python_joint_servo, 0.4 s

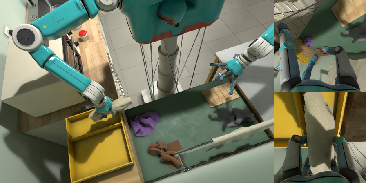R joints 38 87 -73 117 72 -57 -91, 314 -433 1006, 0 0 -100, -72 69 0, 40, tips 0 -31 123, 23 0 122, 0 23 122, -23 0 123. L joints 31 59 -62 119 72 -49 -29, 320 159 1005, 2 -57 -82, -8 82 -57, 22, tips 0 18 123, 92 0 112, 0 -17 123, -90 0 114. Torso joints 674. Base. Camera 670 -264 1773, -48 0 -88, 25 96 -14
right.servo_j([0.670, 1.511, -1.277, 2.041, 1.255, -0.997, -1.596])
right.gripper.move(0.040)
right.move_thumb(0.000, -0.031, 0.123)
right.move_index(0.023, 0.000, 0.122)
right.move_middle(0.000, 0.023, 0.122)
right.move_ring(-0.023, 0.000, 0.123)
left.servo_j([0.541, 1.022, -1.079, 2.075, 1.256, -0.851, -0.511])
left.gripper.move(0.022)
left.move_thumb(0.000, 0.018, 0.123)
left.move_index(0.092, 0.000, 0.112)
left.move_middle(0.000, -0.017, 0.123)
left.move_ring(-0.090, 0.000, 0.114)
torso.move(0.674)
base.move(0.000, 0.000, 0.000)

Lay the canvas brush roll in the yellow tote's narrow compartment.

right.move_thumb(0.000, -0.030, 0.122)
right.move_index(0.022, 0.000, 0.122)
right.move_ring(-0.022, 0.000, 0.123)
left.move_thumb(0.000, 0.019, 0.123)
left.move_index(0.096, 0.000, 0.108)
left.move_ring(-0.094, 0.000, 0.110)
